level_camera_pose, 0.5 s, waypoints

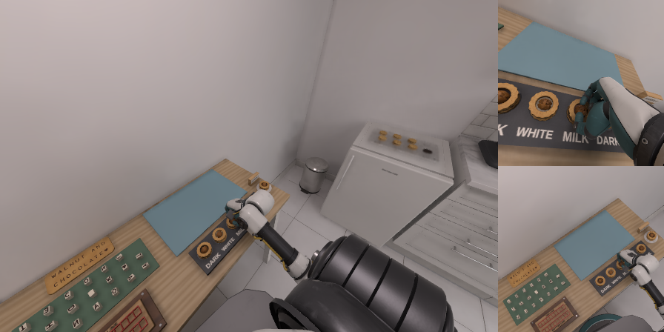R -71 631 385, -20 97 -15, -58 0 81, 9, tips 16 27 107, 18 58 109, 6 44 65, -10 42 57, -22 41 52. Base. Camera 661, 0 65 76, 100 -1 0
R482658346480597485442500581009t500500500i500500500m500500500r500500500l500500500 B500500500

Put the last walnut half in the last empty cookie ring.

R482655346481597486442500581017t499493501i499509500m500500501r500500501l500500501
